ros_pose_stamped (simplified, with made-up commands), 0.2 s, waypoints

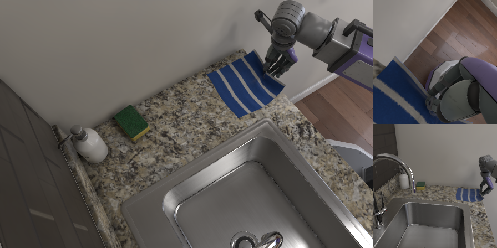R 544 -116 940, 33 32 -89, -63 -63 -46, 0, tips 17 48 121, 21 61 122, 3 51 124, -13 51 120, -28 53 107. Camera 634 484 1709, 13 -42 -90, -97 -23 -4
pose: {position: {x: 0.5436, y: -0.1159, z: 0.9400}, orientation: {x: -0.897, y: 0.374, z: -0.092, w: 0.216}}
gripper: {position: 0.0000}
thumb: {thumb_x: 0.0169, thumb_y: 0.0481, thumb_z: 0.1209}
index: {index_x: 0.0208, index_y: 0.0609, index_z: 0.1224}
middle: {middle_x: 0.0033, middle_y: 0.0506, middle_z: 0.1237}
ring: {ring_x: -0.0128, ring_y: 0.0508, ring_z: 0.1197}
little: {little_x: -0.0279, little_y: 0.0526, little_z: 0.1068}

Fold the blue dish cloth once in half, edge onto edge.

pose: {position: {x: 0.5516, y: -0.1070, z: 0.9565}, orientation: {x: -0.893, y: 0.382, z: -0.096, w: 0.219}}
thumb: {thumb_x: 0.0179, thumb_y: 0.0629, thumb_z: 0.1129}
index: {index_x: 0.0209, index_y: 0.0539, index_z: 0.1208}
middle: {middle_x: 0.0048, middle_y: 0.0434, middle_z: 0.1204}
ring: {ring_x: -0.0127, ring_y: 0.0509, ring_z: 0.1197}
little: {little_x: -0.0278, little_y: 0.0525, little_z: 0.1067}
